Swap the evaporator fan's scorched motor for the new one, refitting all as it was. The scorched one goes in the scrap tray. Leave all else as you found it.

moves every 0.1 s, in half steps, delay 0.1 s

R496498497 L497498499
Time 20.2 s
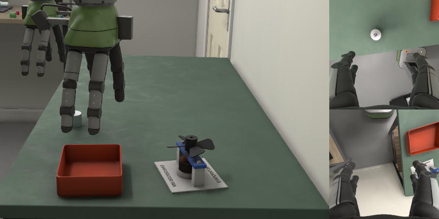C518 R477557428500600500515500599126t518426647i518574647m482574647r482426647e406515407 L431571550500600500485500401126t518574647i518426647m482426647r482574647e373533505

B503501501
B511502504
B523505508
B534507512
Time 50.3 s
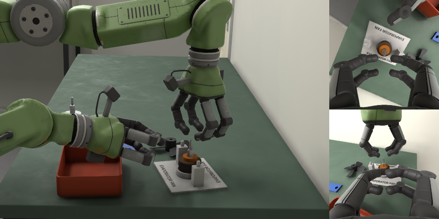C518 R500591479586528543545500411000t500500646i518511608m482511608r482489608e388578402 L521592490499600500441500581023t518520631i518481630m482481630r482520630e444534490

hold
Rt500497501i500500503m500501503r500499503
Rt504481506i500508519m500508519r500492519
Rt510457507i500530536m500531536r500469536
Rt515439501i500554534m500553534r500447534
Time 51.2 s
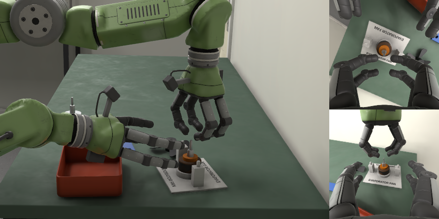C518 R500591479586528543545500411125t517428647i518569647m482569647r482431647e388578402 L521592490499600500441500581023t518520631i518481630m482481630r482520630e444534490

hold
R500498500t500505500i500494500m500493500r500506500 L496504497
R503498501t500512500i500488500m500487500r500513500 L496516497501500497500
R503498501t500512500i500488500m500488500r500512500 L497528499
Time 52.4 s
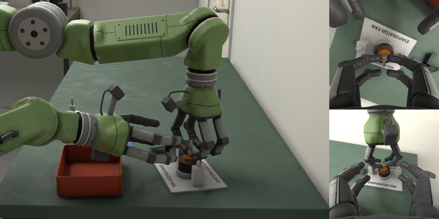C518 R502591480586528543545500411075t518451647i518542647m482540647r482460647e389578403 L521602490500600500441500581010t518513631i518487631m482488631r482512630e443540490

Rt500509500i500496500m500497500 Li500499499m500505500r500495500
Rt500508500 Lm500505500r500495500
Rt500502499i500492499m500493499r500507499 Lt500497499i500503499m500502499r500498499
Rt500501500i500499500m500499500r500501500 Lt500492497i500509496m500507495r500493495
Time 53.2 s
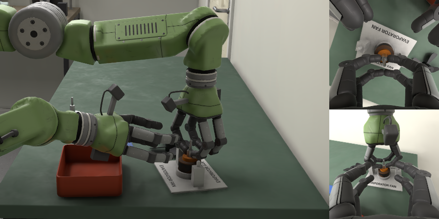C518 R502591480586528543545500411054t518464646i518534646m482534646r482466646e389578403 L520602490501600500441500581009t518513631i518487631m482494631r482506631e443540490

L499494498t500490493i500515490m500516489r500484489
L499480498t500489493i500516490m500517489r500483489
L497464499t500489494
R497498499 L497450499
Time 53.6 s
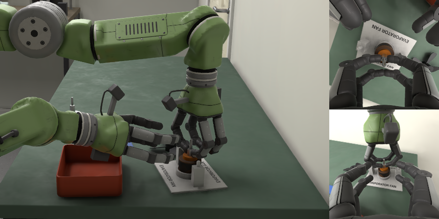C518 R502591480586528543545500411056t518464647i518536646m482536646r482465646e389578403 L521600490501600500441500581007t518511630i518488630m482494630r482506630e443539490

L497442499e507466501
Re503494501 L497436499e507460501
L497440499e507464501
Re503502501 L497450499e507470501
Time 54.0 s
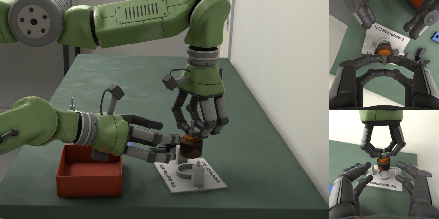C518 R502591480586528543545500411056t518464647i518536646m482536646r482465646e389577403 L521588490501600500441500581007t518511630i518488630m482494631r482506631e443532490

L499462498
L496482497
hold
L497498499
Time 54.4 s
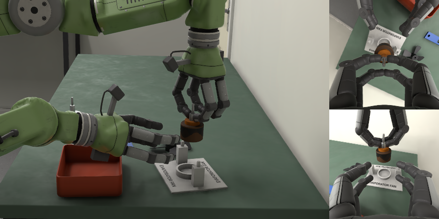C518 R502591480586528543545500411056t518464647i518536646m482536646r482465646e389577403 L521582490501600500441500581007t518511630i518488630m482494631r482506631e443529490

hold
R505498502
R520498510
R535498519
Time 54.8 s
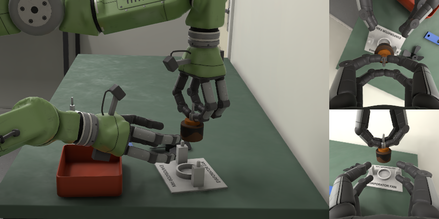C518 R504591481586528543545500411056t518464647i518536646m482536646r482465646e391576405 L521582490501600500441500581007t518511630i518488630m482494631r482506631e443529490

R544500523
R543500521t500505500i500495500m500495500r500505500
R535498517
R521498512t500505500i500495500
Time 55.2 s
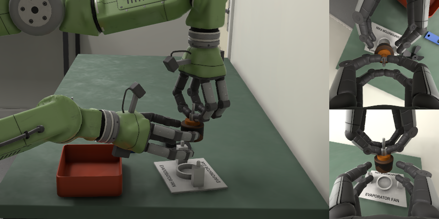C518 R514591486586528543545500411049t518467647i518533647m482533646r482467646e399574410 L521583491500600500441500581007t518511630i518488630m482494631r482506631e443529490

R509498505t500505500i500495500m500495500r500505500
R500496500502502499500t500505500i500495500m500495500r500504500
R496498497t500505500i500495500r500504500
Rt500500499i500501500m500495500r500504500
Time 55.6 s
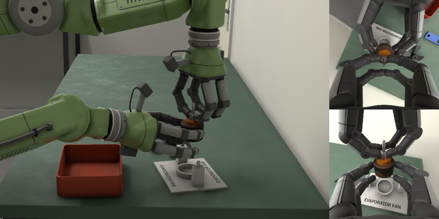C518 R515591487586527542544500410042t518471647i518529647m482528646r482472646e400573412 L521582490501600500441500581007t518511630i518488630m482494631r482506631e443529490

Rt500499500i500500499r500504501
Rm500496501r500504501
Ri500499500m500496500r500505500
Ri500500501m500495500r500506500
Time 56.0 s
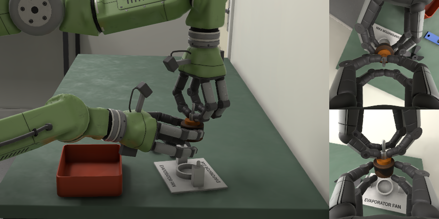C518 R515591487586527542544500410044t518470647i518530646m482523647r482477647e400573412 L521582490500600500441500581007t518511630i518488630m482494631r482506631e443529490

Rm500494500r500506500
Rm500495500r500506500
Rm500495500r500506500
Rm500495500r500506500
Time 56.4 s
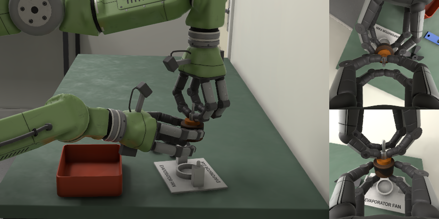C518 R515591487586527542544500410044t518470647i518530647m482518647r482484647e400573412 L521582490501600500441500581007t518511630i518488630m482494631r482506631e443529490

Rm500495500r500506500
Rm500495500r500506500
Rm500495500r500506500
Rm500495500r500506500
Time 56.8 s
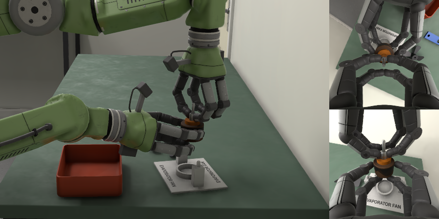C518 R515591487586527542544500410044t518470647i518530647m482512647r482490647e400573412 L521582490501600500441500581007t518511630i518488630m482494631r482506631e443529490

Rm500494500r500506500
Rm500494500
Rt500504499i500494498m500495498r500505497
Rt500514496i500480494m500484491r500518490
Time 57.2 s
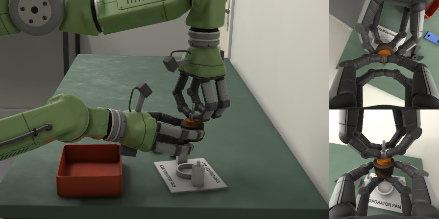C518 R515591487586527542544500410043t518471647i518530647m482507647r482494648e400573412 L521582490501600500441500581007t518511630i518488630m482494631r482506631e443529490

Rt500522493i500469489m500473483r500528482
Rt500524491i500466486m500470480r500531479
hold
Rr500530480
Rm500471482
hold
R496496497
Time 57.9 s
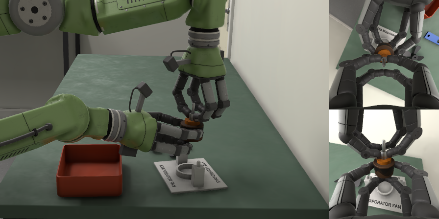C518 R515591487586527542544500410038t518473646i518527646m482506646r482496646e400573412 L521582490500600500441500581007t518511630i518488630m482494631r482506631e443529490

hold
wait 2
Lt500495497i499510495m500510494r500490494
L497496499t500499500i500501500m500501500r500499500
Lt500501500i500499500m500499500r500501500
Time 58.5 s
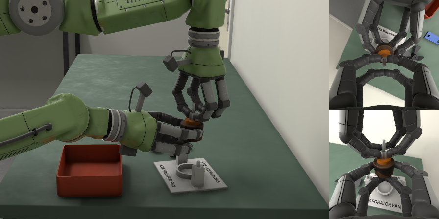C518 R515591487586527542544500410038t518473646i518527646m482506646r482496646e400573412 L521582490500600500441500581008t518511630i518488630m482494631r482506631e443529490

Lt500502500i500498500m500498500r500502500
Lt500502499i500498499m500498499r500502499
Lt500503499i500498499m500498499r500502499
Lt500507500i500493500m500489500r500511500
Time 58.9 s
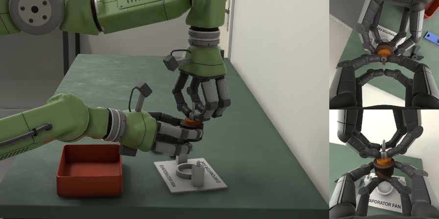C518 R515591487586527542544500410038t518473646i518527646m482506646r482496646e400573412 L521582491501600500441500581013t518514630i518485630m482492631r482508631e443529490

L496500497t500512501i500488500m500484500r500516500
L496504497m500485500r500515500
L496508497t501493500i500504500m500505500r500495500
L497510499i500505500m500505500r500495500
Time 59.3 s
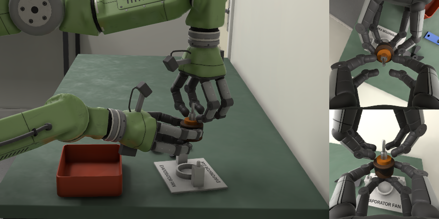C518 R515591487586527542544500410038t518473646i518527646m482506646r482496646e400573412 L521583490500600500441500581034t518525631i518475630m482478631r482522631e443530490

L497508499t500504499i500505500m500505500r500495500
Lt500507499i500500499m500505500r500495500
L496502497i500500499m500505500r500495500
Li500499501m500505500r500495500
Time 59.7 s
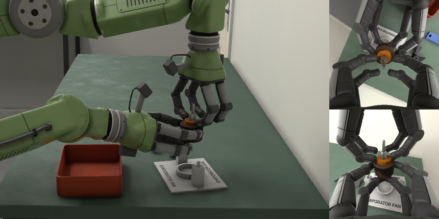C518 R515591487586527542544500410038t518473646i518527646m482506646r482496646e400573412 L521584490500600500441500581029t518524630i518479630m482486631r482514631e443531490

Li500499501m500505500r500495500
Lm500505500r500495500
Lm500505500r500495500
Lt500498500m500503499
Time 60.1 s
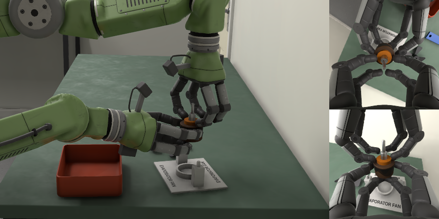C518 R515591487586527542544500410038t518473646i518528646m482506646r482496646e400573412 L521584490500600500441500581030t519524630i518478630m482492631r482508631e443531490

Lt500491498i500509497m500508495r500493495
Lt500485495i500517492m500515489r500485489
Lt500483492i500523487m500520484r500480484
Lt500486493r500481485
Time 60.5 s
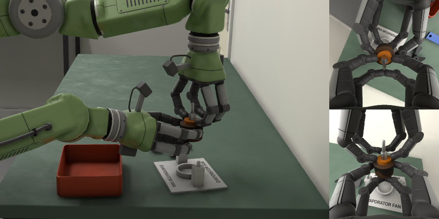C518 R515591487586527542544500410038t518473646i518528646m482506646r482496646e400573412 L521585490500600500441500581023t519519629i518480630m482494629r482506630e443531490

L497498499500498500500t500484492i500524487m500521485r500479485
L496496500500486500500
L494494501499470498500
L493492503499462498500i500524486
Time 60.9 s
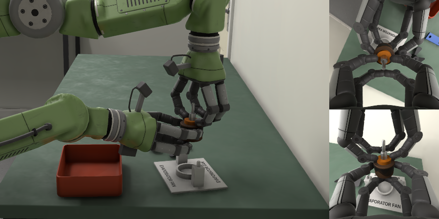C518 R515591487586527542544500410038t518473646i518528646m482506646r482496646e400573412 L520584491500600500436500577022t519518630i518480630m482495629r482505629e443531490

L493490503500462500500
L494490501500462500500
L494490501500466500500
L496490497500492500500
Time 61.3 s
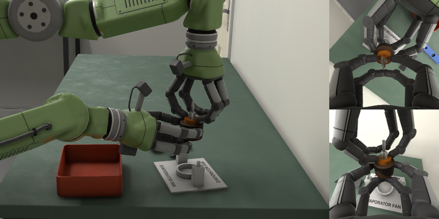C518 R515590487586527542544500410038t518473646i518528646m482506646r482496646e400573412 L520583492501600500417501556022t519518631i518481630m482495629r482505629e442533490

L500490496500520500500
L502488495500536500500
L502490495500540500500
L501490493500540500500
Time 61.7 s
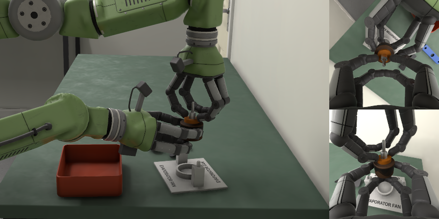C518 R515591487586527542544500410038t518473646i518528646m482506646r482496646e400573412 L520582491500600500426500567021t519518631i518481631m482495629r482505629e443531490

L501490493500536500500t500487493i500518490m500516489r500484489
L500492496500524500500t500495497i500507497m500506497r500494497
L499496498t500501500i500499500m500500501r500500501
L497500499t500502499m500499500r500501500
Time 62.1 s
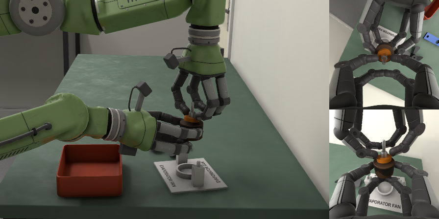C518 R515591487586527542544500410038t518473646i518528646m482506646r482496646e400573411 L521581490500600500442500581021t519518632i518481631m482495630r482506630e444529490

L497502499t500503499i500498499m500498499r500501499
L495506498t500506499i500492500m500488499r500512499
L496508497t500508499i500488500m500482500r500518500
L496506497t499505500i500491500m500484501
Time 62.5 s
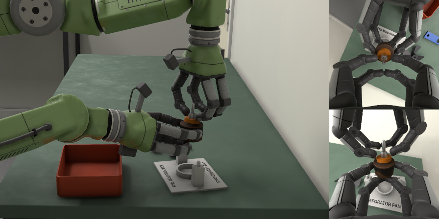C518 R515591487586527542544500410038t518473646i518528646m482506646r482496646e400573412 L521582490500600500442500581030t519523630i518477630m482488629r482512630e444530490

Lt499501501i500497500m500490501
Lt500499500i500502500
Lt500499500i500504500
hold
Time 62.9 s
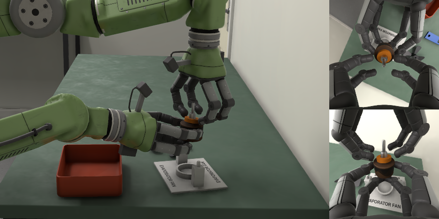C518 R515591487586527542544500410038t518473646i518528646m482506646r482496646e400573412 L521583490500600500442500581038t518526631i518472630m482475630r482525630e444530490

hold
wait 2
L496496497
hold
hold
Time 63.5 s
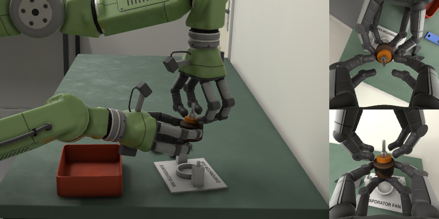C518 R515591487586527542544500410038t518473646i518528646m482506646r482496646e400573412 L521583490500600500442500581035t518526631i518474630m482475630r482525630e444530490

hold
L496504500500484500500
L495508503502470499500t500497500i500503500m500503500r500498500
L495508503502476499500t500495500i500505500m500505500r500495500
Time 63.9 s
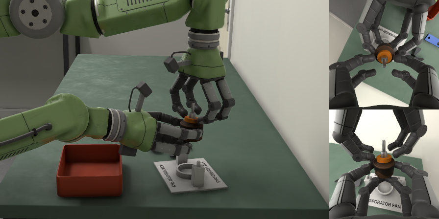C518 R515591487586527542544500410038t518473646i518528646m482506646r482496646e400573412 L520584491500600500433500575034t518525631i518475630m482476630r482525630e443532490

L496506500
Lt500497500i500505500m500505500r500495500
Lt500498500i500505500m500505500r500495500
Lt500502500i500499500m500505500r500495500
